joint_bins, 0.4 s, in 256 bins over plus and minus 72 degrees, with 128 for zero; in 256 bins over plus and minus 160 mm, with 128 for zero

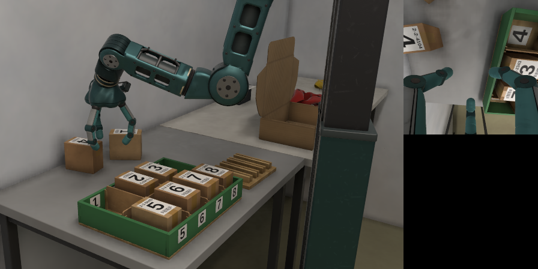R joints -9 5 105 -30 -84 -133, 452 6 938, 0 0 -100, -74 67 0, 75, tips 0 -45 153, 40 23 152, -40 23 152. Torso joints 811. Base. Camera -10 1030 1333, 19 -93 -32, -98 -22 4

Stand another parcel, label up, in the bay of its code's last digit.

144 153 90 121 130 148 129 128 128 128 128 128 128 128 128 128 128 128 128 128
